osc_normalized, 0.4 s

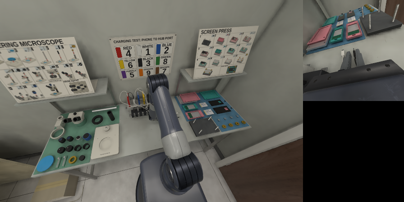R 444 -169 26, 3 -91 -41, -100 -4 0, 16. Base. Head -12 48. Camera 19 137 762, 65 -14 -74, -21 -98 0

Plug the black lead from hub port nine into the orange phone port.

[0.002, -0.081, -0.068, -0.002, 0.007, 0.000, 0.71, 0.000, 0.000, 0.000, 0.000, 0.000]
